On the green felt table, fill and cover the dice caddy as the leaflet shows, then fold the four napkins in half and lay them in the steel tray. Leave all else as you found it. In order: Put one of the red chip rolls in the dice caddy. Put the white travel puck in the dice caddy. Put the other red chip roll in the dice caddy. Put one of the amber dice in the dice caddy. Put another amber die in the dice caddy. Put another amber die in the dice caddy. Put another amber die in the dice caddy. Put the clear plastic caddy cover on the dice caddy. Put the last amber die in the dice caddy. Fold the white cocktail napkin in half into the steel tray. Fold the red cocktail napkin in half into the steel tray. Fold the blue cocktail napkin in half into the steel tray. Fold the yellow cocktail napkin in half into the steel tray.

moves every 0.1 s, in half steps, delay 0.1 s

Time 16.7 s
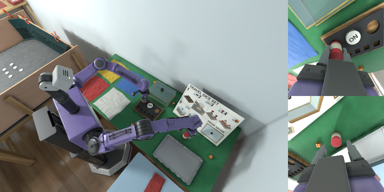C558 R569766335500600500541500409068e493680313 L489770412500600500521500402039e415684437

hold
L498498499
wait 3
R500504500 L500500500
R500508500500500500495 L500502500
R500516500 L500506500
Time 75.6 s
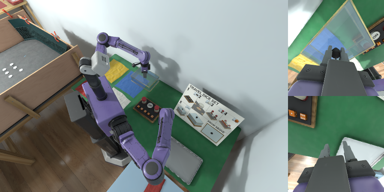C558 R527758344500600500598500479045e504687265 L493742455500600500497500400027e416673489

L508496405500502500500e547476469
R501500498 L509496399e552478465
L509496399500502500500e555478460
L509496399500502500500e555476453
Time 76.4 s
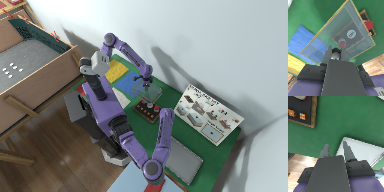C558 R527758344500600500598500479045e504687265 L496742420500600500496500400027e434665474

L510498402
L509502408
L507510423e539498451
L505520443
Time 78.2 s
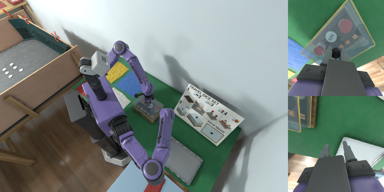C558 R527758344500600500598500479045e504687265 L498759395500600500495500400027e453667456

hold
L501500498
L501502498
L500504500
L500504500
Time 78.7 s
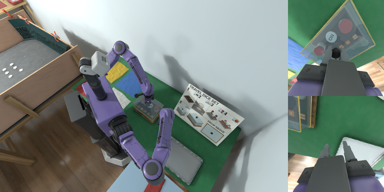C558 R527758344500600500598500479045e504687265 L498759395500600500495500400027e453667455

L498506499
L498506499
L498506499
L499506502
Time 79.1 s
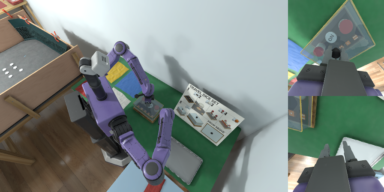C558 R527758344500600500598500479045e504687265 L498760395500600500495500400027e454668455

L499504502
L499504502
L500504500
L500504500
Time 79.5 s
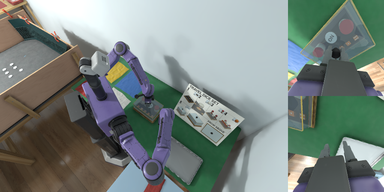C558 R527758344500600500598500479045e504687265 L498762395500600500495500400027e454668455

L500502500
L500500500502498501500
hold
L500500500
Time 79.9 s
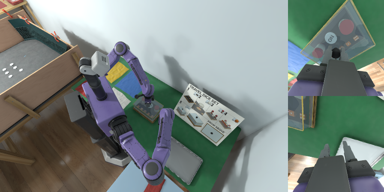C558 R527758344500600500598500479045e504687265 L498762395500600499495499400027e455669455

hold
hold
L500502500501500498521
hold
hold
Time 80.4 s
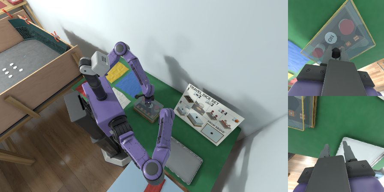C558 R527758344500600500598500479045e504687265 L498763395500600500496500400032e455669455

hold
hold
hold
L499486502
L499472502e492492507
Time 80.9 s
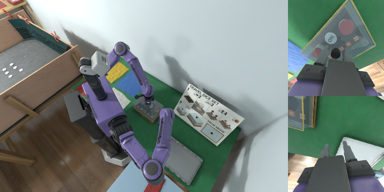C558 R527758344500600500598500479045e504687265 L498763395500600500496500400048e455668455

L499452502500502500500e485486510
L498442503500504500500e480484511
L498446512500512500500
L495460520499522502500
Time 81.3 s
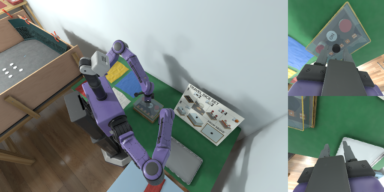C558 R527758344500600500598500479045e504687265 L498754396500600500494500400048e452666456

L492478530499534502500
R499498502 L492490539499540502500
R493494508500498500500 L490496542500544500500
R486486517498496499503e507488511 L490496542500544500500e483522546
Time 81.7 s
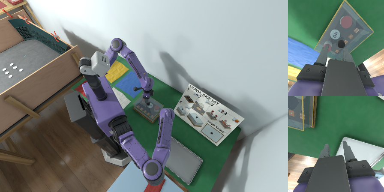C558 R527758344500600500598500479045e504687265 L497750401500600500474500404048e448666462

R477478528498492499500e514484520 L490496542500544500500e483524546
R468470539500492500504e520482525 L490498542500544500500e482526543
R463466545500490500500e523476532 L491498543500544500500e479522541
R458466550500490500500e525472537 L492498542500544500500e478522538
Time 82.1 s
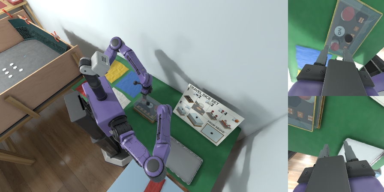C558 R522754349500600500599500483049e506684268 L495750409500600500448500415048e445670470

R459472552500488500500e523464545 L492496542500544500500e478522538
R459480555502488501500 L490498542500544500500e477526535
R461488556502488501500 L490498542500544500500
R460494558502488501500 L490498542500544500500
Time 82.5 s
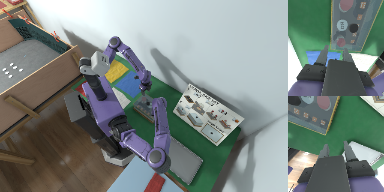C558 R515749359501600500600499491049e510677276 L494749417500600500426500433048e441675477

R460498558500488500500 L491496543500544500500
R460500558500488500500 L491496543500544500500
R460500558502488501500e515468571 L492498542500542500500
R462498559502490501500e514474568 L491498541500542500500e472528528
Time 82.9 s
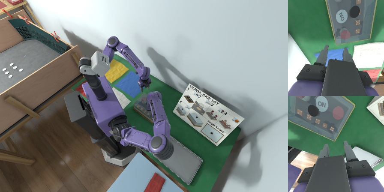C558 R508748369501600499600499498049e513668289 L492748425500600500410500456048e435679483

R462498559502490501500 L491498541500542500500e472530528
R462498559502488501500 L492498539500542500503
R463498557502488501500 L493498533500534500500
R465498554502488501500 L493498524500526500500
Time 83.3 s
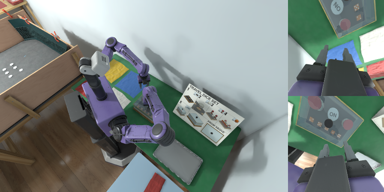C558 R500748380500600500600500506049e515663302 L491748432501600500402501481051e430684489

R471498543500492500500 L498498512
R478500531500494500500
R487500518
R494500506502498501500 L500500500
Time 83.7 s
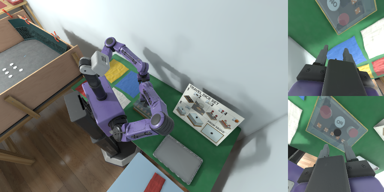C558 R495748388501600499599500511049e515660313 L490748434500600500401501489051e428685490

hold
hold
R500500500
hold
B497500506
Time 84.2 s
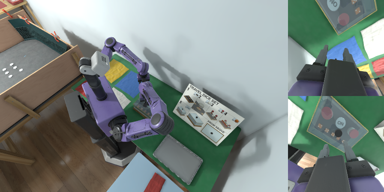C558 R495748388500600500599500511049e515660313 L490748434500600500401500489051e428685490

B492500517
B486500531
L493498501 B481499543
R495498501 B476499554
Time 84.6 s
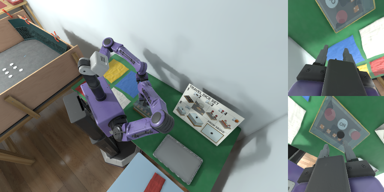C558 R492748390500600500599500515049e514660316 L485748436500600500401500485051e420685489

B472498563
B469498569
B466498575
B464497578
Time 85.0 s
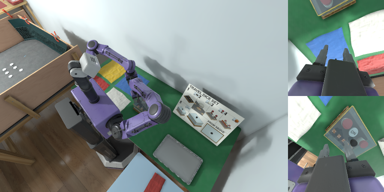C558 R477748397500600500595500532049e512660328 L462748441500600500405500468051e389685482

B464497582
B464497580
L500500500 B465497576
B467498572
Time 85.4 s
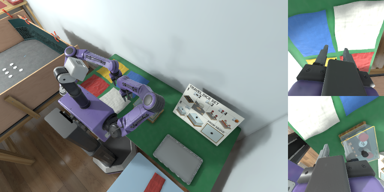C558 R455748402500600500585500553049e505660343 L430748441500600500415501447051e350685464

B470498566
B473498558
B478499549
L502500501 B483499536
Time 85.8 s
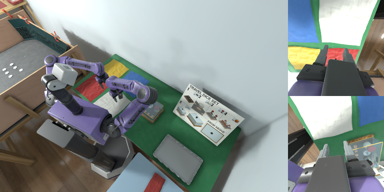C558 R437748401500600500573500569049e497660354 L404748435500600501428501431051e321685442

B489499524
B494499513
R504500500 L503500502
hold
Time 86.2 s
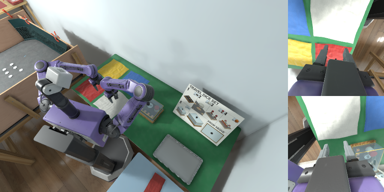C558 R429748400500600500567500574049e494660357 L395748431500600501433501426051e311685432

hold
L501500498
R498500499
hold
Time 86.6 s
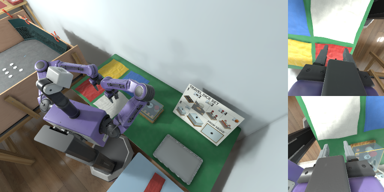C558 R430748400500600500567500574049e494660357 L395748431500600501433500426051e312685432

hold
R503516499 L502514501500500500497 B500500500
R503534499500502500500 L504532500500502500500
R505560499 L506560501
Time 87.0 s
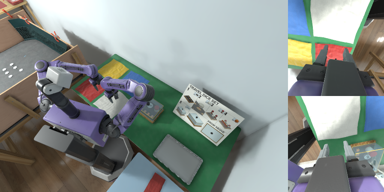C558 R430748400500600500567500574049e494660357 L395748431500600501433501426048e312685432

R505580499500504500497e498524536 L508582502500504500500
R508594498e498534545 L510596503
R508600498500504500500e496538548 L510600503500504500497e520556518
R508594498 L510594503e519554515
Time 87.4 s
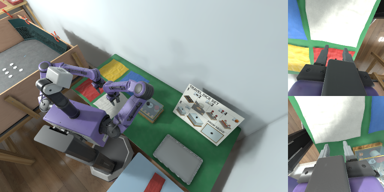C558 R431762400500600500568500573046e493664363 L397762432500600500432500427048e315691435

R505584499502502501500 L506584501e516550512
R503568499502502501500 L504570500500502500500
R501556498 L502558501
R500544500 L500544500
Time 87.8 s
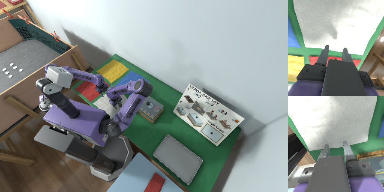C558 R432778399500600500569500572046e491671371 L398778432500600500431500428045e318700437

R498536499 L498534499
R500526500 L500526500
R500518500 L500520500
R500512500 L500512500
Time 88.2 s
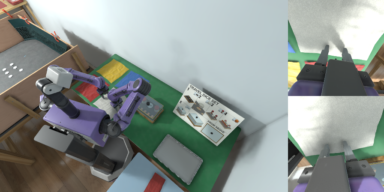C558 R432785399500600500570500572046e489674376 L398785432499600500430500428045e319703438

R500508500 L500508500
hold
R500502500500500500497
hold
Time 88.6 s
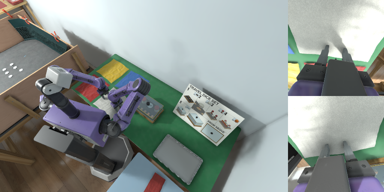C558 R432786399500600500570500572046e489674376 L398786432500600501430501428045e319704438

hold
hold
hold
hold
R502502501500500500496 L498506499497500501494
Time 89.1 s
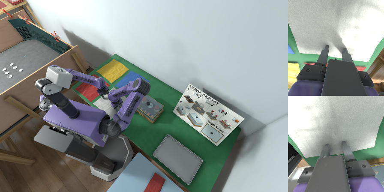C558 R432786399500600500570500572043e489674376 L398786432500600501430501428045e319704438

hold
hold
hold
R502502501500500500495 L498506499499500502495
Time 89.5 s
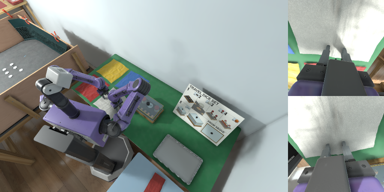C558 R432786399500600500570500572039e489674376 L398786432501600501430501428039e319704438

hold
hold
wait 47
R501502503500500500495 L498506499497500501495
hold
